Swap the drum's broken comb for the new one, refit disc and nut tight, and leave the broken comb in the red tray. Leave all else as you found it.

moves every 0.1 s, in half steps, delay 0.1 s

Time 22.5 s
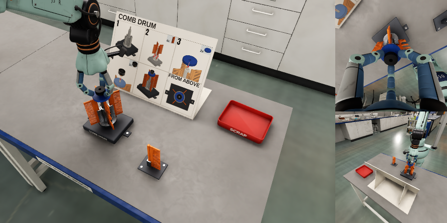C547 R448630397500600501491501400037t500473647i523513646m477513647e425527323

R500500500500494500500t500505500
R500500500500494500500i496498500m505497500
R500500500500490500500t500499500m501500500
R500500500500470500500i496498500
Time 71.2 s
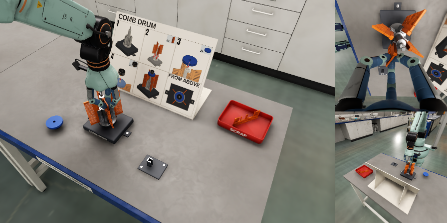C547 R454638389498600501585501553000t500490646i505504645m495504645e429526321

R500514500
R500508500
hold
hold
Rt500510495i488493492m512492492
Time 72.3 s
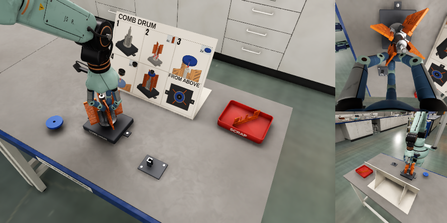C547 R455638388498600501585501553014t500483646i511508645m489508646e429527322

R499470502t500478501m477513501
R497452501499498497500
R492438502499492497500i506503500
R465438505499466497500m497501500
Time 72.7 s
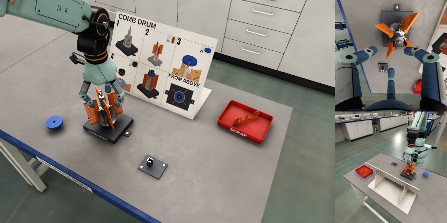C547 R454630389500600501584500554069t500456647i536521646m464521647e428524319

R436454510499438497500
R412474513498416499500
R405492513499408502500
R402500514499404502500
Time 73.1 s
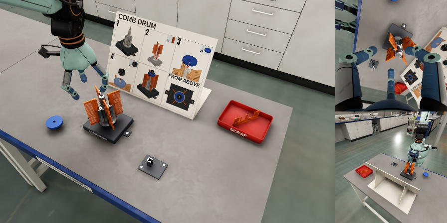C547 R437621391501600501541499591071t500456647i537522646m462522647e420520315

R399500514500402500500
R398500516500402500500
R401504515499406502500
R406520514499410502500
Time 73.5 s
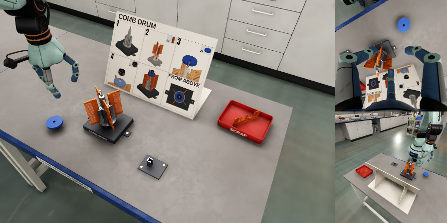C547 R415622395501600501469500595071t500456647i537522646m462522647e412520317

R416538511501418503500
R440560508501440503500
R463580504500464500500
R486586503500484500500
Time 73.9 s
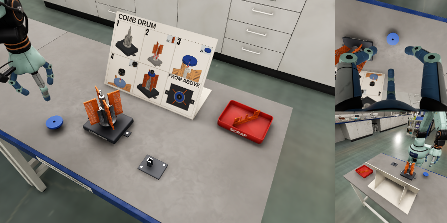C547 R401634396501600500430500571071t500456647i537522646m462522647e407524324

R497588501
R501586498
R499580497
R500562500
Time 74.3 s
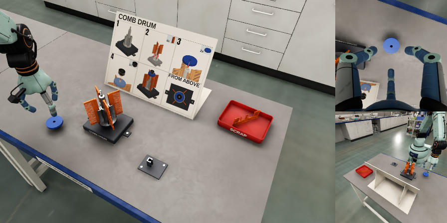C547 R400653397501600500428500569071t500456647i537522646m462522647e407532332

R500542500
R500520500
hold
R500500500
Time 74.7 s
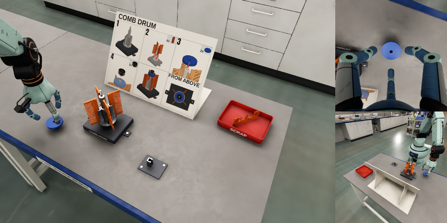C547 R400658397501600501428500570071t500456647i537522646m462522647e407534335

hold
R500502500
R500510500
R501520498
R501530498
R500538500
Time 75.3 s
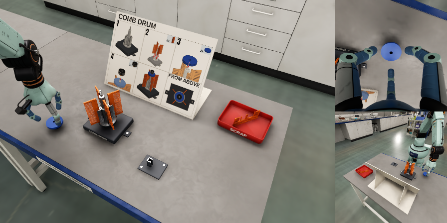C547 R400660397500600501428500570071t500456647i537522646m462522647e407535336

R500534500
R500524500
hold
R500504500
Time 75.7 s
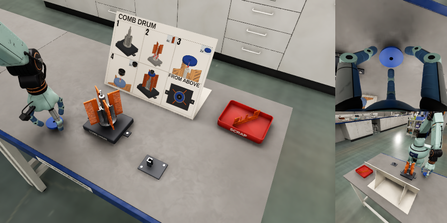C547 R400668396501600501428500570071t500456647i537522646m462522647e407540340

R500500500
hold
Rt500506500i495497501m505497500
Rt500512500i490494501m511494500
Rt500512500i490494500
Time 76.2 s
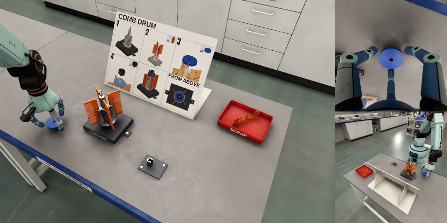C547 R400668396501600501428500570067t500459647i536521647m464521647e407540340

Rt500504499i495497499m506497499
Rt500507498i491495497m509495497
Rt500511496i486492495m513492495
Ri487493496
R500498500t500510497m512493496
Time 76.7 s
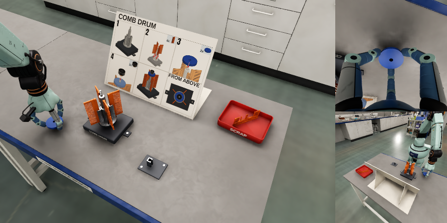C547 R400668396501600501428500570051t500467646i529517646m471517646e407540340

R500496500
R500484500i488492496
R500466500
R500438500
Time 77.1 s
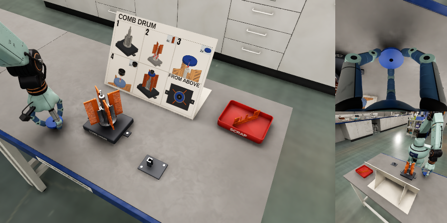C547 R400665397501600501428500570051t500467646i529517646m471517646e407537338

R500412500
R500398500
R500392500
R506392502
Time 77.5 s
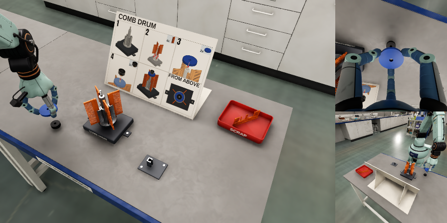C547 R400649396501600501428500570051t500467646i529517646m471517646e407529330

R518394502
R547414502
R575440502
R597470502
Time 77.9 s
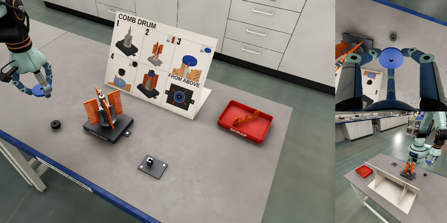C547 R407625396501600501428500570051t500467646i529517646m471517646e411521319

R609488503
R613500504
R609502503
R604502503
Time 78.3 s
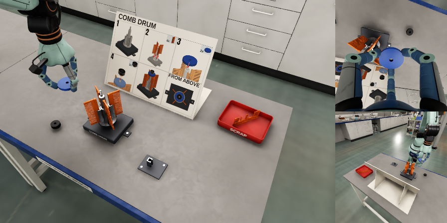C547 R428623397500600501428500570051t500467646i529517646m471517646e417522319

R595502501
R561512502
R531522501
R509518501
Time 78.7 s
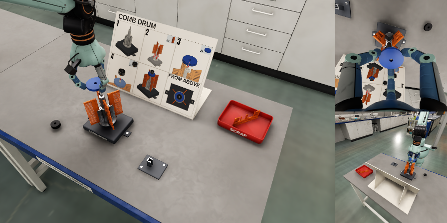C547 R447624397500600501428500570051t500467646i529517646m471517646e424525321

hold
hold
hold
hold
R500508500
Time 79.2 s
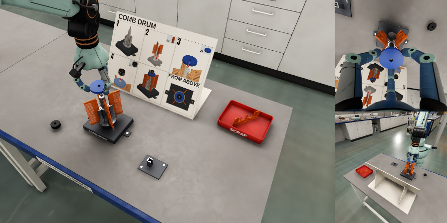C547 R448626397501600501428500570051t500467646i529517646m471517646e425526322

R500516500
R500516500
R500512500
R500512500
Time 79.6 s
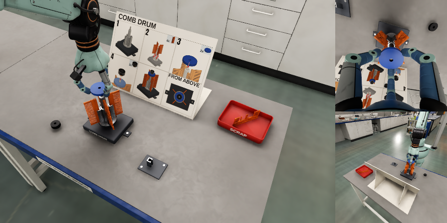C547 R448629397501600501428500570051t500467646i529517646m471517646e425527323

R500510500
R500506500
hold
hold
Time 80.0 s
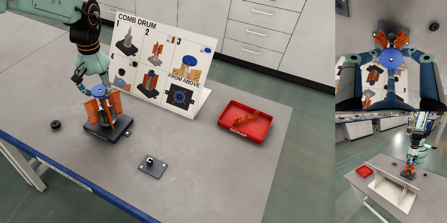C547 R448631397501600501428500570051t500467646i529517646m471517646e425527324

R500506500
R500512500
R500516500
R500516500
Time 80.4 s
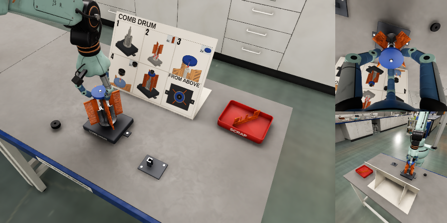C547 R448633397501600501428500570051t500467646i529517646m471517646e426528325

R500516500
R500514500
R500508500
hold
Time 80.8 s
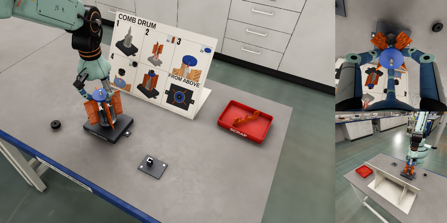C547 R448635397501600501428500570051t500467646i529517646m471517646e426529325

hold
Rt500505499i494496498m506497498
Rt500499500i500500501m501500500
Rt500498500i502501500m498501500
Rt500496500i504502500m497502500
Rt500494500i505503499m495503500
Ri505503500m495503500
Ri503502500m497502500
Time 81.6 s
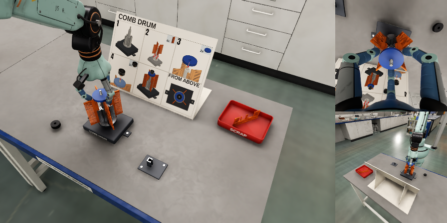C547 R448636397501600501428500570061t500461646i534519646m467519646e426529326

hold
R500494500
R500480500
R497460501500498500500
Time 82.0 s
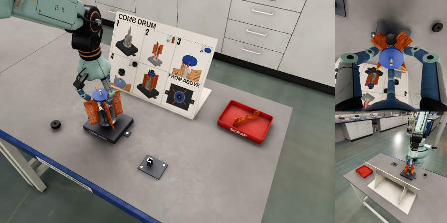C547 R448635397501600501428500570066t500459646i536521647m465520646e426529325

R493438500500492500500
R471440500500470500500
R441460499500438500500
R417482498499416502500
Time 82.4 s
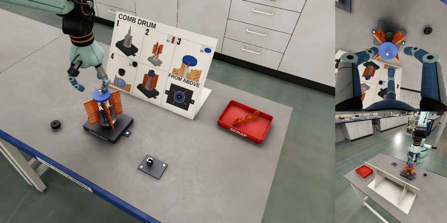C547 R442623397501600501414500551066t500459646i536521647m465520646e422524320

R409494499499408502500
R409500499500406500500
R410500498500406500500
R408500496500406500500
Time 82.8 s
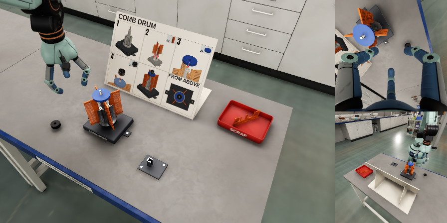C547 R425622397501600501400501492066t500459646i536521647m465520646e417522319

R408504496499406502500
R417518498499414502500
R426542499499426502500
R448564499500448500500
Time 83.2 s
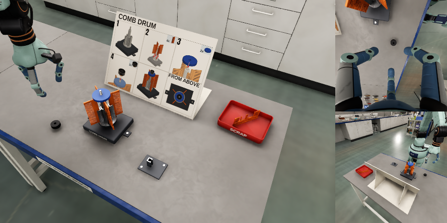C547 R406625397501600501427501432066t500459646i536521647m465520646e410521319

R474578499500472500500
R491584499
R500584500502498501500
R501582498502500501500
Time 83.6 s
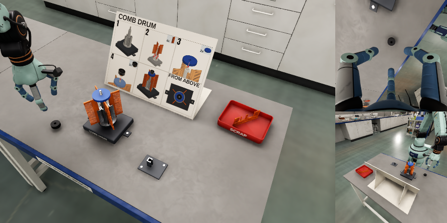C547 R400644397501600500441501419066t500459646i536521647m465520646e407528328

R501582498
R500568500
R500548500
R500526500
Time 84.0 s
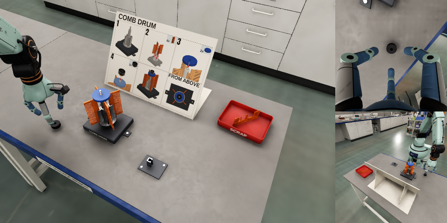C547 R400658397500600500441501419066t500459646i536521647m465520646e407534334

R500512500
R500502500
hold
hold
R501510498t500511500i490494500m510494500
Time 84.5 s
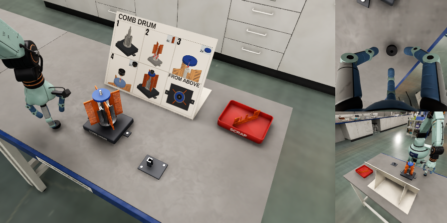C547 R400660397500600501441501419066t500459646i536521647m465520646e407535336

R502522497
R502534497t500502500i499499500m501499500
R501540498t500504499i494496498m506497499
R500536500t500503500i497498500m503499500
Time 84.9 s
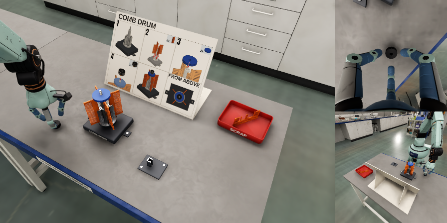C547 R401664396500600501441501419048t500468646i528516647m472516646e407537338

R500526500t500505499i494497499m506497499
R500512500t500507499i492495498m508495498
R500504500t500499500i500501500m499500500
Rt500502500i497498500m503498500
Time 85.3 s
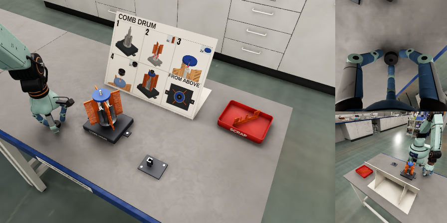C547 R401670396500600501441501419036t500473645i522513645m478513645e407541341

Rt500498501i503502502m497502502
Rt500504501i497498501m503498501
Rt500501500i500500501m500500501
Rt500505499i493496498m507496498
Rt500505500i496497500m504497500
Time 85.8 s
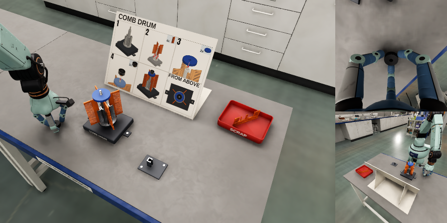C547 R401670396500600501441501419035t500474646i522513647m478513647e407541341

Rt500504500i496498500
Rt500503501i501501501m499501501
Rt500502499i495497498m505497498
Rt500507496i489494494m511494494
R500500500t500511494i484490491m517490491
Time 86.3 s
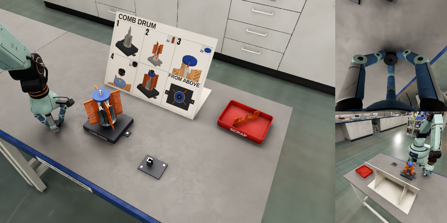C547 R401670396500600501441501419028t500478646i519511646m481511646e407541341

R500488500i485492492m515491492
R500470500
R500444500t500510496m514492493
R500420500
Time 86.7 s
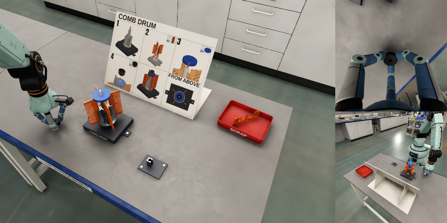C547 R401666396500600501441501419025t500479645i517510645m482510646e407537337

R500404500
R500398500
R500398500
R502398501
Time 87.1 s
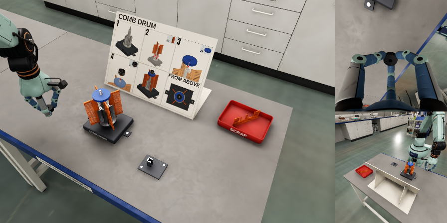C547 R401648396501600501441501419025t500479645i517510645m482510646e407529330

R513400502
R532410502
R560434504499496502500
R584462504
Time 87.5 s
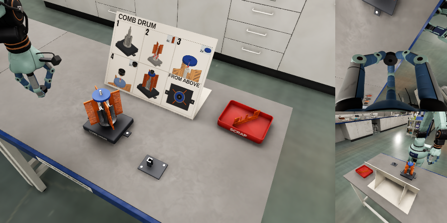C547 R404626396501600501441501419025t500479645i517510645m482510646e409521320

R600484505498496499500
R605496505498494499500
R603500504
R602502503501496498500
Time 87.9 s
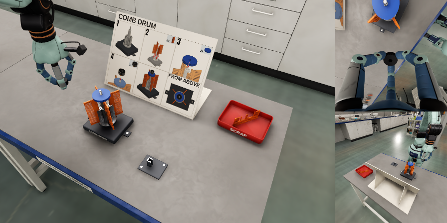C547 R427621397500600500445500417025t500479645i517510645m482510646e418522319

R597502502501496498500
R588504501501496498500
R558514500
R526520501
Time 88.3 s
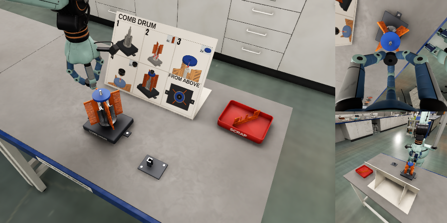C547 R447622397500600501447501415025t500479645i517510645m482510646e424525321

R506514502
hold
hold
hold
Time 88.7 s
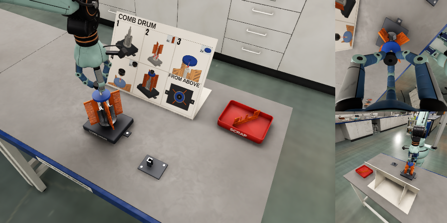C547 R448624397501600501447501415025t500479645i517510645m482510646e425525322

R501508498
R499514497
R499514497
R500510500
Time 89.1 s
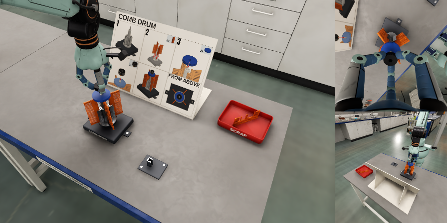C547 R448627397501600501447501415025t500479645i517510645m482510646e425526322

R500508500
R500508500
R500504500502498501500
hold
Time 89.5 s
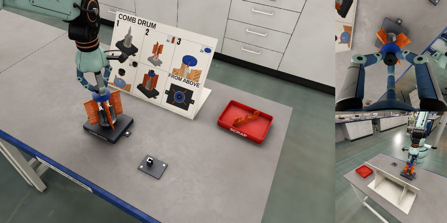C547 R448628397501600501447501415025t500479645i517510645m482510646e425526322

R500500500500500500500
hold
hold
R500504500
R500508500
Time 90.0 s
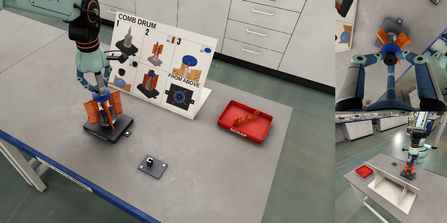C547 R448628397500600501447501415025t500479645i517510645m482510646e425526322

R500508500
R500508500
R500506500500504500500
R500504500500514500500
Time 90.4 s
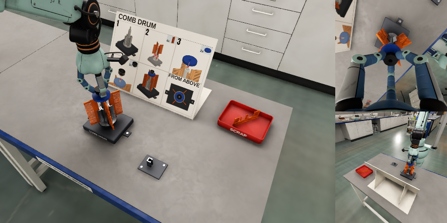C547 R448630397500600501447501415025t500479645i517510645m482510645e425527323

R500504500500534500500
R500504500500558500500
R500504500500582500500
R500504500499600502500
